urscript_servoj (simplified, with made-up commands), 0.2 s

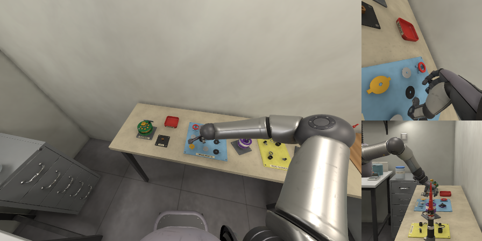R joints 113 38 44 113 -129 -51 85, 509 -113 44, -2 -14 -99, 99 11 -4, 23, tips 14 15 91, 13 64 92, 5 37 62, -9 34 56. Torso joints 729. Base. Camera 129 0 619, 66 1 -75, 2 -100 0
servoj([1.9646, 0.6646, 0.7604, 1.9686, -2.2590, -0.8840, 1.4806])
rq_move(184)
set_thumb([0.014, 0.015, 0.091])
set_index([0.013, 0.064, 0.092])
set_middle([0.005, 0.037, 0.062])
set_ring([-0.009, 0.034, 0.056])
set_torso([0.729])
set_base([0.000, 0.000, 0.0000])

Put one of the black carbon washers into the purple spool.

servoj([2.0499, 0.8253, 0.6318, 2.0044, -2.2996, -0.7541, 1.1954])
